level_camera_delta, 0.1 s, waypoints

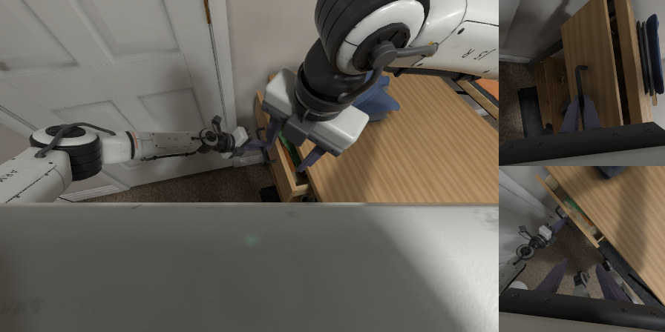R 78 332 197, -4 99 12, 80 10 -59, 69. L 51 622 411, 71 61 35, 60 -78 15, 12. Base. Head 0 63. Camera 1320, 0 89 46, 100 0 0

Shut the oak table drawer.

R501500500499501500500 L530500510500501499494 E500496
